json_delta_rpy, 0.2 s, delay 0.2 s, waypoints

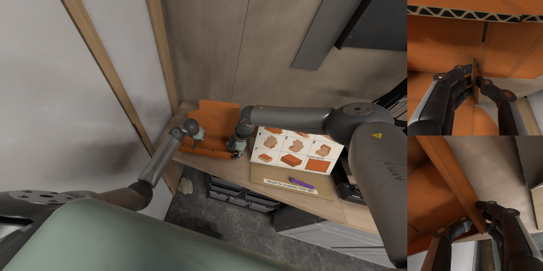R 585 -26 55, 2 9 -100, -35 -93 -10, 8, tips 0 -5 140, 23 9 143, 0 20 146, -23 12 146. L 657 202 47, 48 2 -88, -6 100 -1, 0, tips 0 8 144, 23 -10 147, 0 -6 147, -23 -3 144. Base. Camera 128 21 718, 62 17 -77, 26 -97 0

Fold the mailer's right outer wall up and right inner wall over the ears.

{"right": {"position": {"x": 1.9, "y": 0.5, "z": -5.9}, "rotation": {"roll": 0.6, "pitch": -0.2, "yaw": 0.3}, "grip": 0.00, "thumb": {"thumb_x": 0.0, "thumb_y": 17.9, "thumb_z": -11.2}, "index": {"index_x": 0.0, "index_y": -18.0, "index_z": -8.9}, "middle": {"middle_x": 0.0, "middle_y": -14.4, "middle_z": -4.3}, "ring": {"ring_x": 0.0, "ring_y": -6.5, "ring_z": -2.7}}, "left": {"position": {"x": -0.5, "y": 1.9, "z": -6.0}, "rotation": {"roll": 0.1, "pitch": 1.6, "yaw": -0.5}, "thumb": {"thumb_x": 0.0, "thumb_y": 1.0, "thumb_z": 0.0}, "index": {"index_x": 0.0, "index_y": -1.2, "index_z": 0.0}, "middle": {"middle_x": 0.0, "middle_y": -1.3, "middle_z": 0.1}, "ring": {"ring_x": 0.0, "ring_y": -1.0, "ring_z": 0.0}}, "base": {"forward": 0.0, "left": 0.3, "turn_left": 0.0}}
